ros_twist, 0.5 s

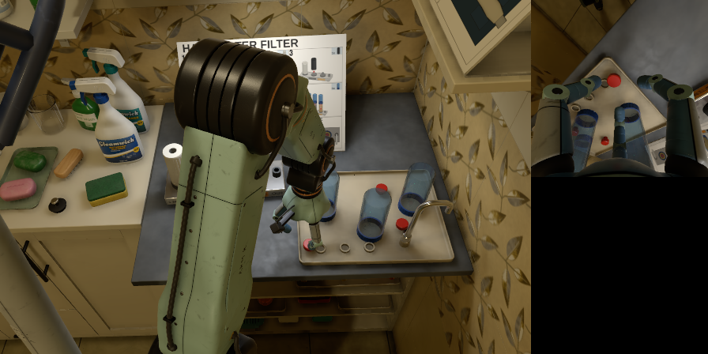R 356 -25 74, 0 0 -100, 76 65 0, 59, tips 0 -38 147, 32 18 146, -33 19 147. Base. Camera -166 -179 910, 58 27 -77, 37 -93 -4

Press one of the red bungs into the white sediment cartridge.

twist: {linear: {x: -0.003, y: -0.002, z: -0.036}, angular: {x: 0.00, y: 0.00, z: 0.00}}
gripper: {position: 0.050}
thumb: {thumb_x: 0.000, thumb_y: 0.011, thumb_z: 0.000}
index: {index_x: -0.008, index_y: -0.004, index_z: 0.000}
middle: {middle_x: 0.010, middle_y: -0.005, middle_z: 0.000}
cmd_vel: {linear: {x: 0.000, y: 0.000}, angular: {z: 0.000}}
